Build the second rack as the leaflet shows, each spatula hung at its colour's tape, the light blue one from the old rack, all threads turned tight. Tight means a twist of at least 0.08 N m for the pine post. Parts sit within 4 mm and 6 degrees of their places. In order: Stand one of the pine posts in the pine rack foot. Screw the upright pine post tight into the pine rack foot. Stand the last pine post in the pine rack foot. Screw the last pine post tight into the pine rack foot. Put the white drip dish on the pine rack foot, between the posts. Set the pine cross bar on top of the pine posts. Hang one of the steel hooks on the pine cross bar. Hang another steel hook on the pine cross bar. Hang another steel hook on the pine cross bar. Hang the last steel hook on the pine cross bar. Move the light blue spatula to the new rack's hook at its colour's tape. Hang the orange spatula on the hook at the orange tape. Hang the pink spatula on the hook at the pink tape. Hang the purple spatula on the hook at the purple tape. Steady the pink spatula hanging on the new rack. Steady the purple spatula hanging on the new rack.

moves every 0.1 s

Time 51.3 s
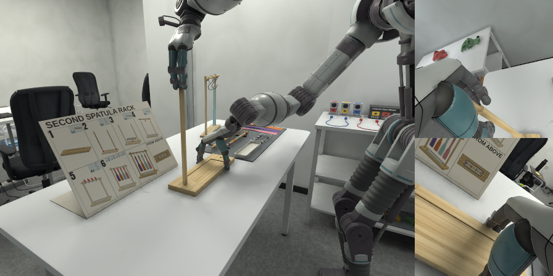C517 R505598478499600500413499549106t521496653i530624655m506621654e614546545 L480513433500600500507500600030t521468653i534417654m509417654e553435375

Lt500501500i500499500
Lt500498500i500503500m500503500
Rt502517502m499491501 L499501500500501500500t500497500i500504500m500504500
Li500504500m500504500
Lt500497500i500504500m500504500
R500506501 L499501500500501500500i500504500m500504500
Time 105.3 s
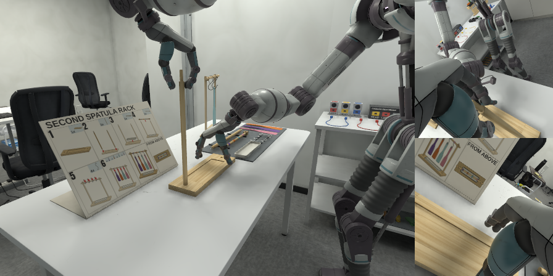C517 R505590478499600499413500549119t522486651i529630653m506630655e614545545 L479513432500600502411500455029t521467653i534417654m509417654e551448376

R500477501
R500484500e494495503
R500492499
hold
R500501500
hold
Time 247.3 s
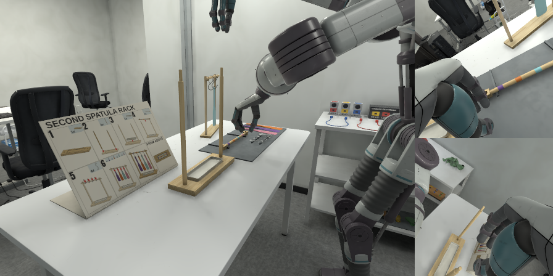C517 R515467496500600500449500414029t521533653i533583654m509583654e601404604 L544573520502600499591498459020t521462653i530422654m506421654e552495396

L492506553501505501500e490508547
L490507552501505501500t500501500e493507547
L489509552501504501500e495508546
L488511550501504501500e497508544
L490519539501503501500e501511535
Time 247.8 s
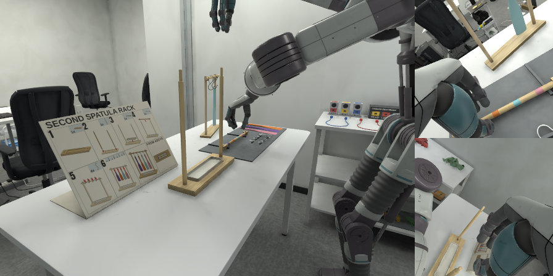C517 R515467496500600500449500414029t521533653i533583654m509583654e601403604 L538577549501600499587499451024t521465653i530420654m505420654e548499422

L493528526502502501500e505514524
L497530512
L499526502
L500516498
hold
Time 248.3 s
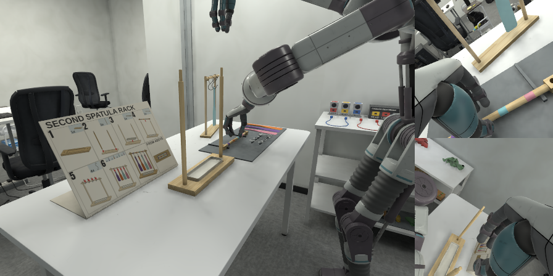C517 R515467495500600500449500414029t521533653i533583654m509583654e601404604 L537590556500600500586500449024t521465653i530420654m505420654e551506430

hold
hold
hold
hold
L500501500
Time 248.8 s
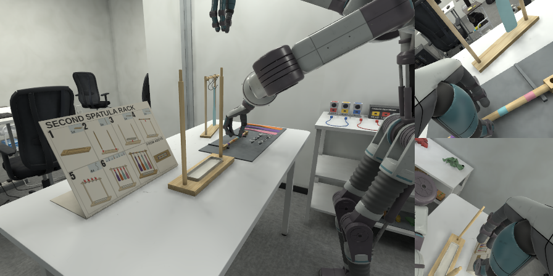C517 R515467496500600500449500414029t521533653i533583654m509583654e601404604 L537590556500600500586500449024t521465653i530420654m505420654e551506429

L500504500
L500506500499501500500
L499506500
L499505500
L500505500
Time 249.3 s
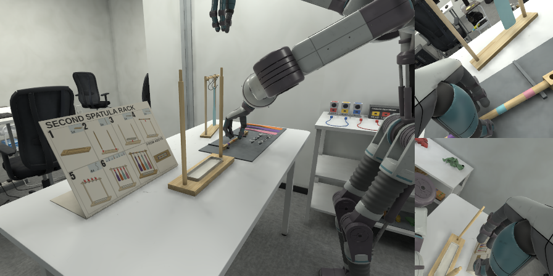C517 R515467496500600500449500414029t521533653i533583654m509583654e601403604 L536593556500600499586500449024t521465653i530420654m505420654e551507430

L500505500
L500505500
L500505500500501500500
L500504500e499499500
L499504500e499499501
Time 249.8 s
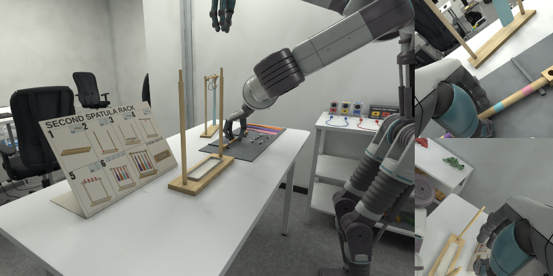C517 R515467496500600500449500414029t521533653i533583654m509583654e601404604 L536595556500600499585500448024t521465653i530420654m505420654e552508430

L500504500e501501501
L500505500e502502500
L500505500e501502500
L500505500e501502500
L500505500e501502500
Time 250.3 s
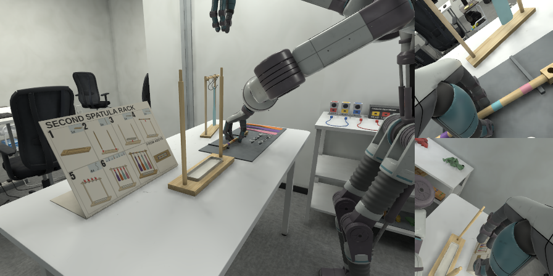C517 R515467495500600500449500414029t521533653i533583654m509583654e601404604 L536597556500600499585500448024t521465653i530420654m505420654e552508431

L500500500
hold
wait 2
Lt501499500
R500500500
hold
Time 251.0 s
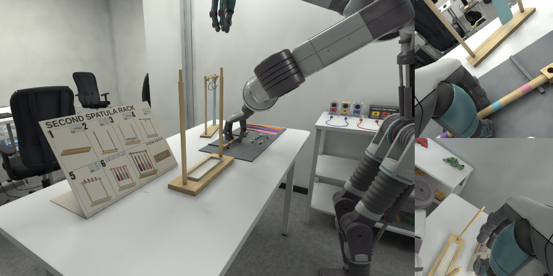C517 R515467496500600500449500414029t521533653i533583654m509583654e601404604 L537597556500600499585500448024t522465653i530420654m505420654e552508431

L499498500
L500497500
hold
hold
Lt500499500
Lt500495500i500503500m500504500
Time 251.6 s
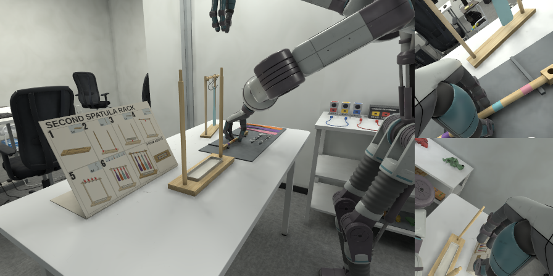C517 R515467496500600500449500414029t521533653i533583654m509583654e601404604 L537596556500600499585500448024t522464653i530420654m505420654e552508431

Lt500495500i500504500
Lt499495500i500504500m500505500
Lt499495500i500504500m500505500
Lt500495500i500504500m500505500
Lt500500499i500504500m501500500
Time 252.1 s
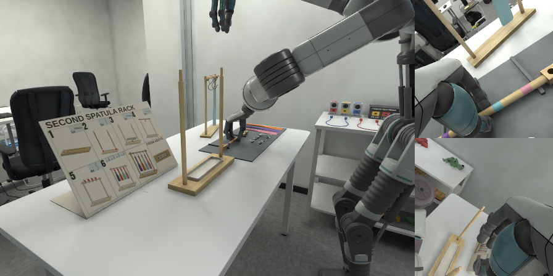C517 R515467496500600500449500414029t521533653i533583654m509583654e601404604 L537596556500600499585500448011t521458654i530426655m505426655e552508431

Lt500497499i500501500m501501500
Lt501493498i500502499m500502499
Lt501489497i500504498m500504499
Lt501488497i500506498m500504498
hold
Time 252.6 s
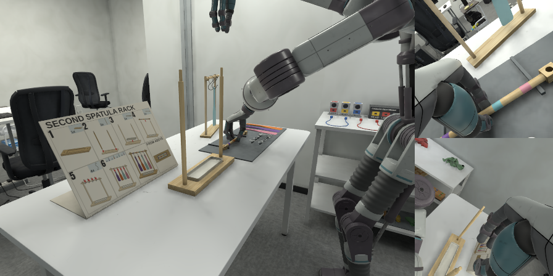C517 R515467496500600500449500414029t521533653i533583654m509583654e601404604 L537597556500600499585500448009t522456653i530426654m506426655e552508431

Lt501490497
Li500507498
hold
hold
L500499500t501483494i499511496m500506497
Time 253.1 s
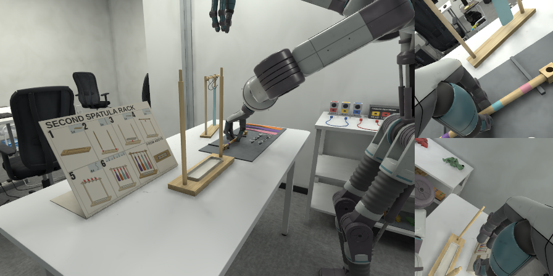C517 R515467496500600500449500414029t521533653i533583654m509583654e601404604 L537597556500600499585500448009t522456653i530426655m506426654e552508431

Lt502480493i499513495m500507497
L499497500
L500495499m501507497
L500492500
L500490500
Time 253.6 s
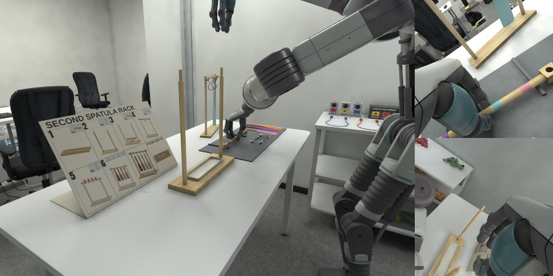C517 R515467496500600500449500414029t521533653i533583654m509583654e601404604 L536594556500600499585500448008t521455653i529427654m506427654e552507430

L500491500
L501494500
L501497500
hold
hold
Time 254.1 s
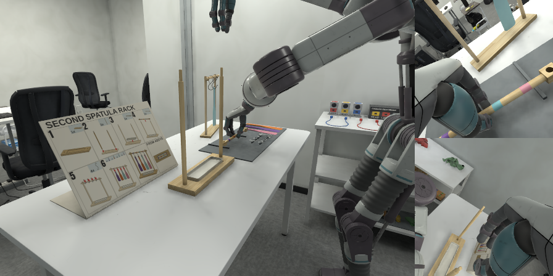C517 R515467496500600500449500414029t521533653i533583654m509583654e601404604 L537591556500600499585500448008t521455653i529427654m506427654e551506429

R504500513 L500487500
R508500527 L499472499e493485496
R512499540 L496460495500500501500e489477491
R514500546e526507531 L494455489500500501500e489475484
R514501548e528509531 L489455481500500502500e490474477
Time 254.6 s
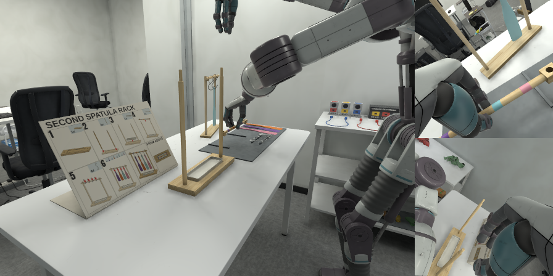C517 R520467511500600499449499414029t521533653i533583654m509583654e610406615 L535576553499600500585501448008t521455653i529427654m506427654e547498425

R513499547e529510530 L484454475500500502500e492472473
R513499546e529511528 L482455473500500502500e493471471
R513501546e529511526 L483456473499501502500e495472471
R514501548e529511525 L482456474e496472472
R514499548e530511523 L481455475500500501500e497471473
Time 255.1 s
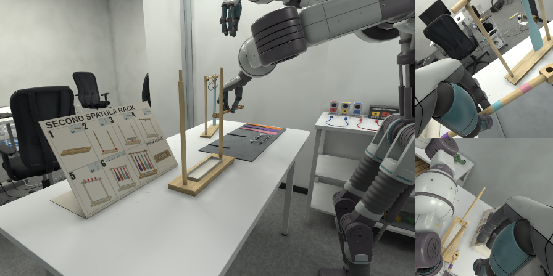C517 R527467536499600499449499414029t521533653i533583654m509583654e626412631 L526551539494600500585505447008t521455653i529427654m506427654e544483409

R513500546e528511520 L482456476500500501500e499471474
R512500543e526510517 L481455476500500502500e500472475
R510500534e521508513 L480455475e501472475
R507501524e514506509 L481457474499500501500t501481493e503474476
R503499512 L480455475e504473476
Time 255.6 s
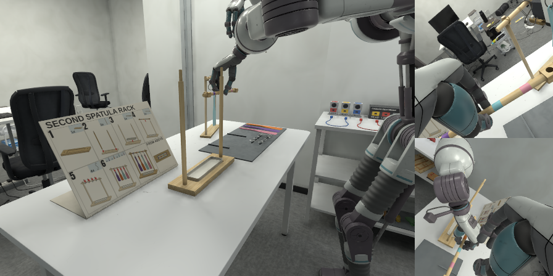C517 R533467557500600499449499414029t521533653i533583654m509583654e639418640 L515527526491600500585507447008t521455653i529427654m506427654e545468395

L480455474e506474476
L481458473e507476476
L480458471500499500500e508477475
R500500500 L481459469e510479475
L482462467499499499500e511481474
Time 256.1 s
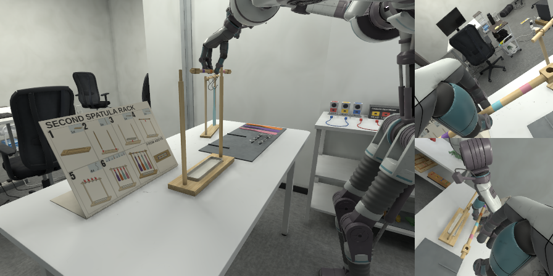C517 R533467558500600500449500414029t521533653i533583654m509583654e640418640 L505504510491600500585508448008t521455653i529427654m506427654e549456381

L482464464500499498500e513482473
L484469460500499497500e516485471
L486474455500499497500e519489468
L488479451499499497500e521491467
L492491447499499496500e524497466
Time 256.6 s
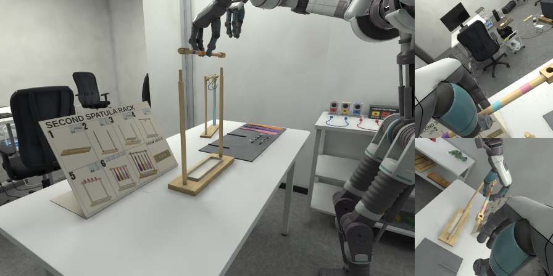C517 R533467558500600500449500414029t521533653i533583654m509583654e640418640 L497489488496600499586503449008t521455653i529427654m506427654e558448365

L496496447500498496500e526499465
L499503451500498496500e527501467
L501513457499499496500e524505472
L500516473500500497500e516505483
L501522489
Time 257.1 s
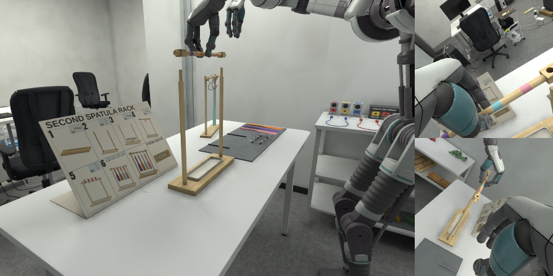C517 R533466558500600500449500414029t521533653i533583654m509583654e640418640 L497492464503600499587498451008t521455653i529427654m506427654e571450349

L500514498
L499504501499499500500
hold
hold
hold
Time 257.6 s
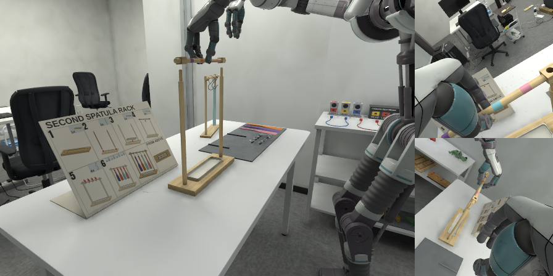C517 R533466558500600500449500414029t521533653i533583654m509583654e640418640 L497495463503600499588497452008t521455653i529427654m506427654e571451349

hold
L500506501500502501500
L499511502500503502500
L499509501
hold
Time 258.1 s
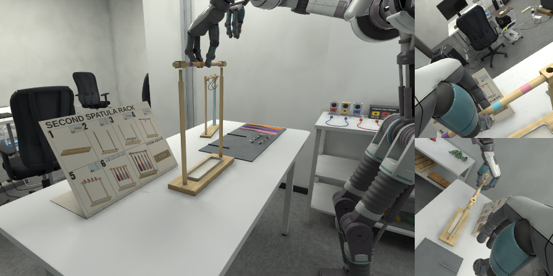C517 R533467558500600500449500414029t521533653i533583654m509583654e640418640 L496499464501600498586498449008t521455653i529427654m506427654e572452348

L500499500501500500500
hold
hold
hold
L500501500
L500502500
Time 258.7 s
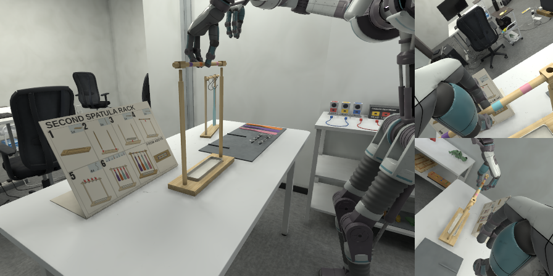C517 R533467558500600500449500414029t521533653i533583654m509583654e640418640 L496499464501600499586499449008t521455653i529427654m506427654e572452348

L500503501
L500504500
L500505500
L500505500
L500505500
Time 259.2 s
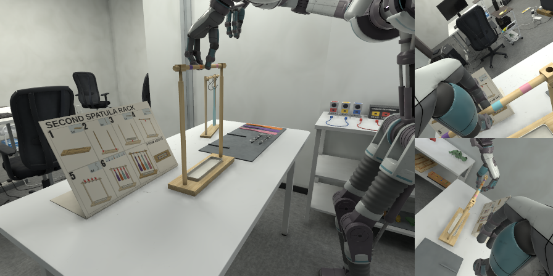C517 R533467558500600500449500414029t521533653i533583654m509583654e640418640 L496501464501600499586498449008t521455653i529427654m506427654e572453348

L500505500
L500505500
L500505500
L500505500
L500505500
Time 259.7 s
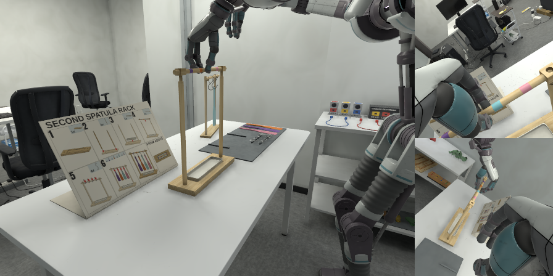C517 R533466558500600500449500414029t521533653i533583654m509583654e640418640 L496504464501600499586499449008t521455653i529427654m506427654e572454348

L500505500
L500505500
L500505500
L500505500
L500505500
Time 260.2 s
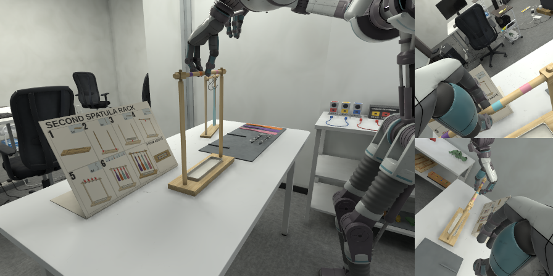C517 R533467558500600500449500414029t521533653i533583654m509583654e640418640 L496506464501600499586498449008t521455653i529427654m506427654e572455348

L500505500
L500505500
L500505500
L500500500
hold
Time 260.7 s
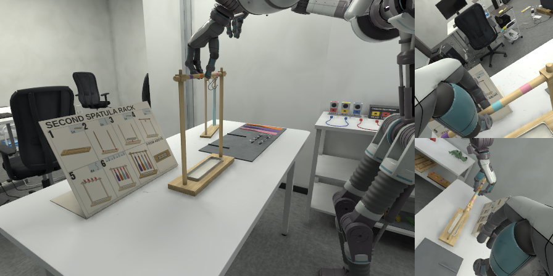C517 R533466558500600500449500414029t521533653i533583654m509583654e640418640 L496508464501600499586499449008t521455653i529427654m506427654e572456348

hold
hold
hold
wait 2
Rt500498501i500503501m500498499
Rt500487502i498515503m499489493
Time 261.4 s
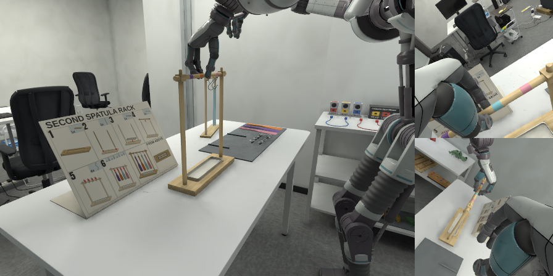C517 R533466558500600500449500414031t521532653i533585655m509582653e640418640 L496508464501600499586499449008t521455653i529427654m506427654e572456348

Rt500471502i496531502m498474470
Rt501465500i492536499m499475453
Rt501468497i494529496m500487457
Rt501480496i493515495m501499474
Rm501499487
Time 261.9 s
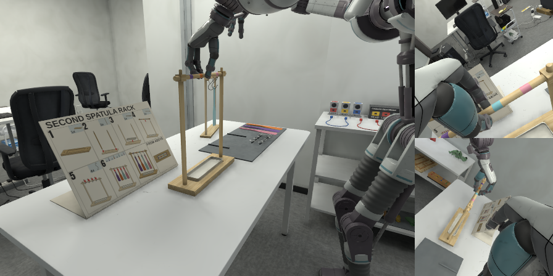C517 R533466558500600500449500414082t522489652i524626654m508556598e640418640 L496508464501600499586499449008t521455653i529427654m506427654e572456348

Rt500496499m501499493 Lt501481494i500513495
hold
hold
hold
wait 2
R505514502500498500500t500508501i499496500 Lt500490497i500507498m500504499
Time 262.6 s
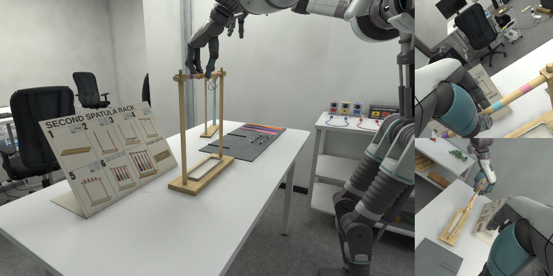C517 R533467558500600500449500414083t522486652i522624654m509554593e640418640 L496508464501600499586499450008t521456653i529427654m506427654e572456348

R510529504500495500500t500512501i499493500 Lt500501500i500501500m500501500
R514541506500493500500t499513501i499492500e506520508 L500500501i500499500m500499500
R516545507500492500500t500511500i500493498e508520508 L500499501
R517549508500492500500t500510500i500493499e508522508 Lt500500499i500499500m500499500
R517549507500491500500t500511500i500492500e508523508 L500497500t500501500i500499500m500499500
